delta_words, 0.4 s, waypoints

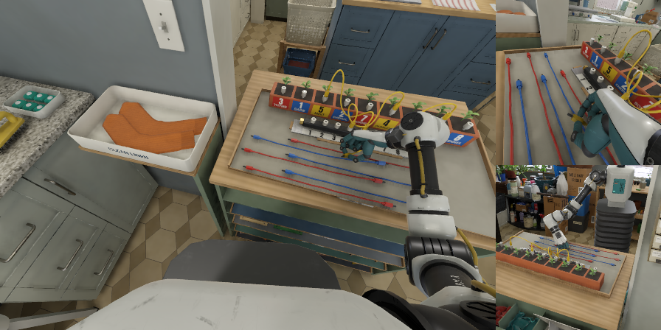R 330 585 397, -35 91 -23, -43 6 90, 0, tips 17 37 106, 18 60 107, 6 44 63, -10 43 56, -22 42 51. Base. Head 3 57. Camera 631, 0 85 53, 100 0 0

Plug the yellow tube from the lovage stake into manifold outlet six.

R right 20 down 13 near 8 ccw 10 close 1t504520487i504482488m500500501r500500500l500500500 B500500500
